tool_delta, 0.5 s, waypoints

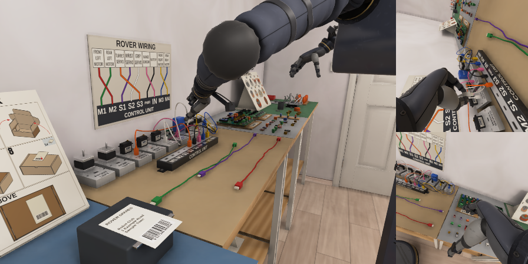R 492 45 1247, -19 94 -28, -84 0 55, 96, tips 15 -12 123, 21 106 124, 4 106 125, -13 107 122, -28 104 102. L -27 187 922, -57 75 33, -41 9 -91, 3, tips 14 -32 125, 16 -55 126, 7 -44 64, -10 -42 57, -22 -41 52. Base. Camera 335, 0 25 97, 100 -2 0

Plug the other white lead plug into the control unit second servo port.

R500500500500500500500r500500500 L545515560503492506497t501491498i501509497m500500501r500500501l500500501 B500500500
